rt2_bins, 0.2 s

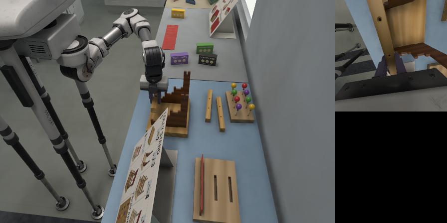R 554 11 162, 0 -1 -100, 100 7 0, 22. Base. Camera 745 -713 856, -13 69 -71, 98 18 -1

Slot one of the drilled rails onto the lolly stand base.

0 125 129 100 128 128 128 255 128 128 128
